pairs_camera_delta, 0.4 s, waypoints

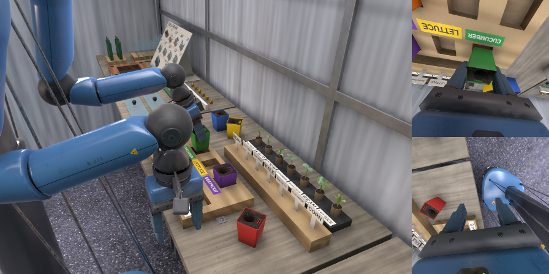R -55 176 602, 1 87 50, -92 21 -34, 67. L -24 -14 1032, 32 74 59, -39 -46 80, 55. Base. Camera 1457, -1 -86 -50

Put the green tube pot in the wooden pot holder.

R: position x=+0 y=+0 z=+0 | L: position x=+0 y=+7 z=+3 rotation rx=+0.0 ry=+0.0 rz=+0.0 grip=-3 | base forward=+0 left=+0 turn_left=+0.0
